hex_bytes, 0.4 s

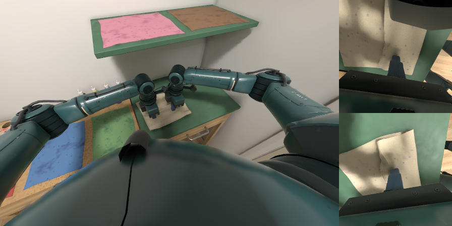R 20 480 379, -5 100 -1, 39 1 -92, 0. L -81 480 328, 5 100 2, 39 0 -92, 0. Base. Head -13 54. Camera 1308, 0 81 59, 100 0 0

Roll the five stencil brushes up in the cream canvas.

8038727F7800800800FFF7FC883807800800800FEE800800800800800
